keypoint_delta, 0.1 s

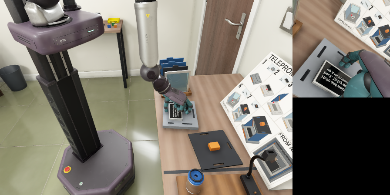R 114 557 593, 0 100 0, 100 0 -9, 75, tips 15 3 125, 24 90 125, 6 95 125, -10 41 64, -21 39 58. Base. Camera 592, -2 63 78, 100 4 0

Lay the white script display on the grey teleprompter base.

R500488500505500499496500500t500500500i500500500m500496500r500500502l500500501 B500500500
